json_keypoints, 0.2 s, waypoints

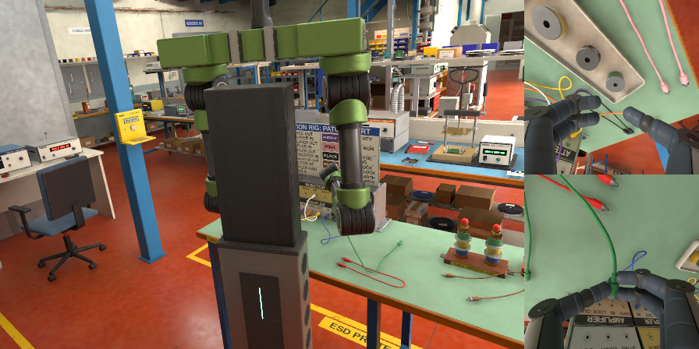R 362 -184 139, 23 13 -96, -11 99 10, 4, tips 0 -8 126, 12 13 130, -12 12 131. L 440 239 112, 25 12 -96, -43 91 0, 27, tips 0 22 129, 12 -21 131, -12 -22 131. Base. Camera -1006 -353 838, 88 33 -33, 32 -94 -9
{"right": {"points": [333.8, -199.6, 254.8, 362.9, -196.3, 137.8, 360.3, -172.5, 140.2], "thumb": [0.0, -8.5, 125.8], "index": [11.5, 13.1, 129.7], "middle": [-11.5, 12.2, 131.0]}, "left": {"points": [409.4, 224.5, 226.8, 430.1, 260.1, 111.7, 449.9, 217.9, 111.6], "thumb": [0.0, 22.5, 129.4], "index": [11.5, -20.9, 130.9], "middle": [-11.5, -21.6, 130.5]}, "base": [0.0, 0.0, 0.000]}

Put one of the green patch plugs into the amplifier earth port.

{"right": {"points": [394.9, -151.7, 228.6, 426.1, -149.1, 112.3, 426.4, -129.1, 114.5], "thumb": [0.0, 9.2, 112.7], "index": [11.5, -2.8, 120.5], "middle": [-11.5, -6.9, 118.9]}, "left": {"points": [410.8, 224.9, 226.0, 431.3, 260.6, 110.8, 451.2, 218.2, 110.8], "thumb": [0.0, 22.2, 129.3], "index": [11.5, -21.3, 131.1], "middle": [-11.5, -21.6, 130.6]}, "base": [0.2, 0.0, 0.000]}
